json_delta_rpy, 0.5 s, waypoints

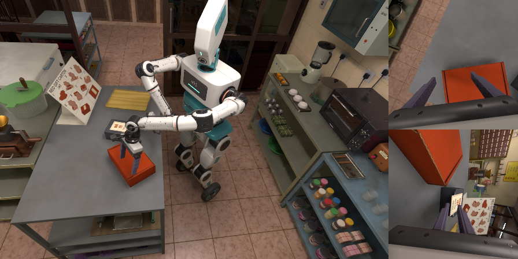R 464 -162 98, 64 -63 -44, 27 -36 89, 26. L 625 97 141, 24 0 -97, 2 -100 0, 110. Base. Camera 828 751 1073, -49 -50 -71, -78 62 9

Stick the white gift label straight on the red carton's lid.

{"right": {"position": {"x": 4.1, "y": -10.9, "z": -14.8}, "rotation": {"roll": -4.0, "pitch": 0.8, "yaw": 0.2}}, "left": {"position": {"x": 0.0, "y": -0.1, "z": -0.6}}}
